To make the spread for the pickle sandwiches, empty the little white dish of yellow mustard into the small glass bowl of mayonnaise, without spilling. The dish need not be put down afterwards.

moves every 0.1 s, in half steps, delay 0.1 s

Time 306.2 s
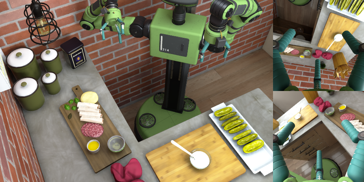C553 R465746513513538408403487481102e420778587 L568726465500600500595500469102e611704507

hold
R500494500 L500496500
R500482500e500482500 L500482500e500482500
R500464500e500464500 L500464500e500464500
R500444500e500444500 L500444500e497448500
R500434500e500434500 L500434500e493440502
R500432500e500432500 L500432500e493438502
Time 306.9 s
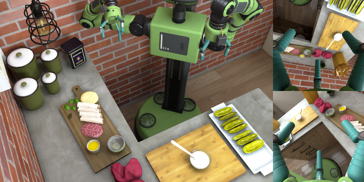C553 R465742513513538408403487481102e419774587 L568721465500600500595500469102e610700507

R500434500e500434500 L500434500e495438503
R500438500e500438500 L500438500e497438503
R500440500e500440500 L500440500e500440500
R500450500e500450500 L500448500e508442497
R500466500 L500464500e511454496
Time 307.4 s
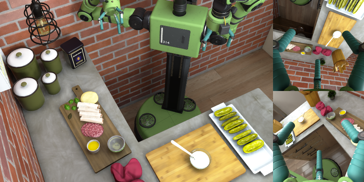C553 R465729513513538409403486481102e419761587 L568709465500600500595500469102e609689508

R500482500
hold
hold
hold
hold
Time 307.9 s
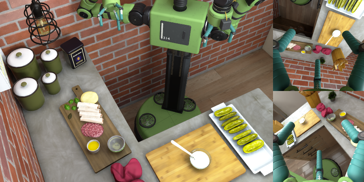C553 R465725513513538408403486481102e420757587 L568705465500600500595500469102e611683507

hold
R498504496498498499500
R495510488496494499500
R487522473493488496500
R480532456488482495500
R477544432485472493500
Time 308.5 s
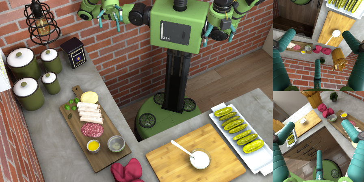C553 R464726510516536408403487478102e420760587 L568704465500600500595500469102e611683507

R478556412481466491500
R482564395480460493500
R486568385478458495500
R488570376476458500500
R488572373476462506500
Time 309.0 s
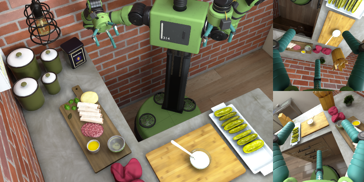C553 R461737493540524412411487457102e423776585 L568704465500600500595500469102e611683507

R487570378478468516500
R486564388482474527500
R486558403488478535500
R484554420496482541500
R485556434506486545500e482462432
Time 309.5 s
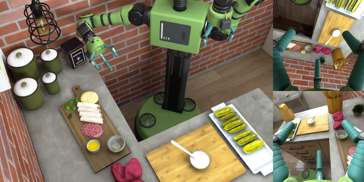C553 R459750471555521419425471441102e421773579 L568704465500600500595500469102e611683507

R487560444515490547500e490484423
R489566446523496546500
R487572441529500546500
R485576434530506545500
R482578426530510545500
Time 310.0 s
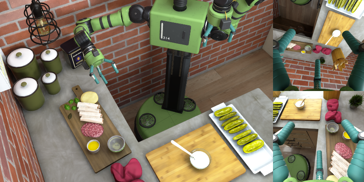C553 R457762460550545426439458433102e419770564 L568704465500600500595500469102e611683507

R479578421527512545500
R474578417526512546500
R468580414526512546500
R467584413525510548500
R464586413523506546500
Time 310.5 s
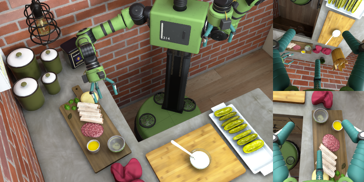C553 R452777444528570434448454429102e422771544 L568704465500600500595500469102e611683507

R461590416522500548500
R457592421520496547500
R455596427520492547500
R455592435519490543500
R458588445517490538500
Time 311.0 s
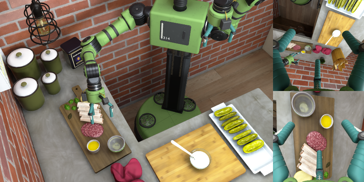C553 R445794429505584445463451421102e430770526 L568704465500600500595500469102e611683507

R463576455514492533500
R469566463511494528500
R477550472506496521500
R484538481504496514500
R492522488501498508500
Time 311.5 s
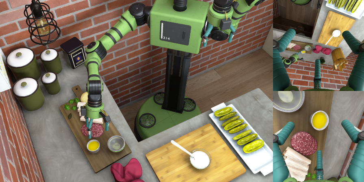C553 R438808421490588453477452415102e438770517 L568704465500600500595500469102e611683507

hold
hold
hold
hold
R498510496500500500476
R495520493
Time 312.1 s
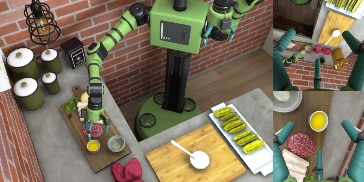C553 R438810420488587453479451415102e439771515 L568704465500600500595500469102e611683507

R493538483
R491554477
R491562471
R492562469
R494552471
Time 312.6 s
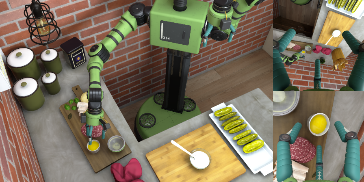C553 R437817417488588453479452415078e442772513 L568704465500600500595500469102e611683507

R494542476
R496530483
R496520489
hold
hold
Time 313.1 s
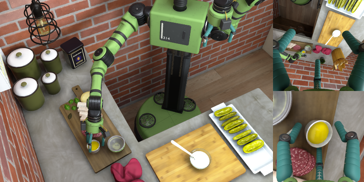C553 R436825412488587453479452415078e447774509 L568704465500600500595500469102e611683507

hold
hold
R500500500500500500474
hold
hold
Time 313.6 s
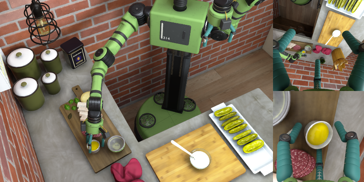C553 R435825412488587453479451415073e448774509 L568704465500600500595500469102e611683507

hold
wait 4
R500494500
R503484500
R509466502501498498500
R516444503500496500500
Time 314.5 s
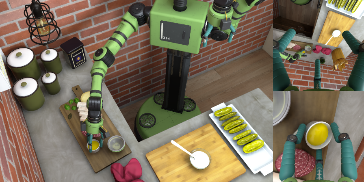C553 R435825412488588453479452415061e448774509 L568704465500600500595500469102e611683507

R533426510500490500500
R554414514500484500500
R581410520500476500500
R605412522500468500500
R625424523501464498500
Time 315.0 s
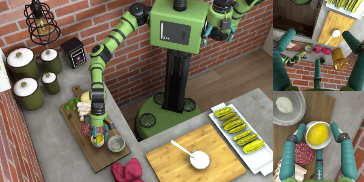C553 R444810414492587452486451414061e444770510 L568704465500600500595500469102e611683507

R638436524501462498500e505496494
R646452523501462498500
R652464523500462500500
R656478521500462500500
R657486520500462500500
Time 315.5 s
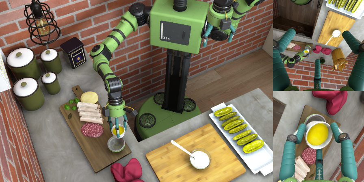C553 R470800418504587452508452413061e444769510 L568704465500600500595500469102e611683507

R656494518501464498500
R656502518501464498500
R654508517500466500500
R656514515500466500500
R656518515500468500500
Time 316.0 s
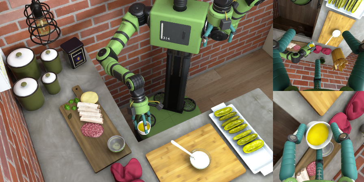C553 R500799422515588454528452417061e453769504 L568704465500600500595500469102e611683507

R656524515498468499500
R654528514498468499500
R651532514498468499500e586518471
R650534513500470500500e593520475
R650538513500470500500e596516477
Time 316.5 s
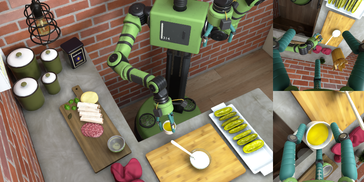C553 R529804424525588458545452425061e466771497 L568704465500600500595500469102e611683507

R647542513500470500500e598512481
R643546512500472500500
R631548513498474499500
R617548511498476499500
R597548510498478499500
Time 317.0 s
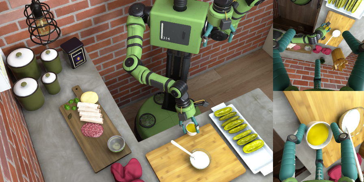C553 R557813427532588464558452434061e485774494 L568704465500600500595500469102e611683507

R580548508500482500500
R559548506500486500500
R541544504
R524534502
R511526502
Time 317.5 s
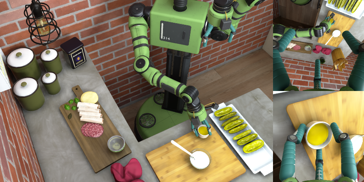C553 R570822428536588468565452441061e498775494 L568704465500600500595500469102e611683507

hold
R500508500500498500500
hold
hold
hold
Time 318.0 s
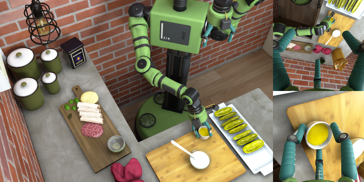C553 R571824428536588468565452441061e500777495 L568704465500600500595500469102e611683507

hold
R500500500500500500525 L504512495499502502500
R499498502 L508526491498504506500e533512492
R496490505 L516552482492508512500e571530482
R491480508 L525576474484512518500e606554472
R478458516500502500500 L536604470476516524500e640584463
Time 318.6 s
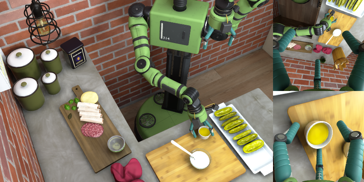C553 R571824429536587468565451442086e500777495 L569709463497600498594503467102e614684506

R462438525500504500500 L545622470471520528500e658618457
R436422537500508500500 L548634475467520527500e658644457
R411418545500512500500 L550638479463520524500e645664461
R387426551500516500500e382500512 L548642481464514517500e622670468
R372438553501518498500 L547642480465508510500e599666483
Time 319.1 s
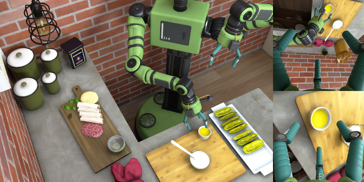C553 R561812434535587466563451439086e488775494 L577733458480596480588509454102e642705499

R362454553503520500500 L545644475470500504500
R356464550503522500500 L540646471476496498500
R355472549502522501500 L531646464484492491500
R353480548502524501500 L518648458489490488500
R361486544502526501500 L502646452495486488500
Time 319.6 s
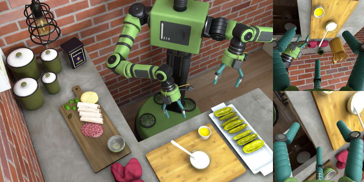C553 R535803444530587461554451431086e464776500 L585760452479591464588502453102e657733497

R370490541503526500500 L490646447498482490500
R389494534503526500500 L480644446500478497500
R408496527503524500500 L473644448500474506500
R436498519502520501500 L467638453503470515500
R458498512500514500500 L464630459505466525500
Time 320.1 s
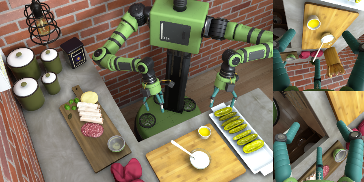C553 R513801450524587457541451423086e446776511 L583788442487591461594499465102e656738492

L465610467508468528500
L471588475509470529500
L476562482508476525500
L482542484507480522500
L488528490504486517500
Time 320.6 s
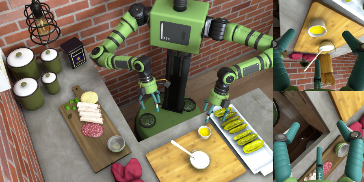C553 R509801451522587456538451421086e443776514 L577806437479590462597516484102e652742486

L491516492504492511500
L495510496502496507500
hold
hold
L500500500
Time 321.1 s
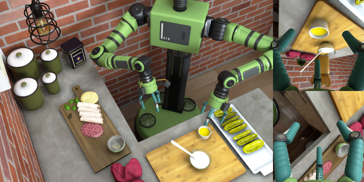C553 R509801451522587456538451421086e443776514 L575809436475589462597523490102e652744486

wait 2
L497506495500500500488
L495516488
L490534481
L485550474
L482558472
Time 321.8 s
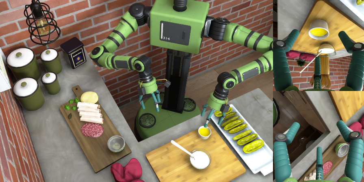C553 R509801452522587456538451421086e443776514 L575811434475589462597523490090e651744484

L484560473
L486552477
L489544482
L490532487
L494522492
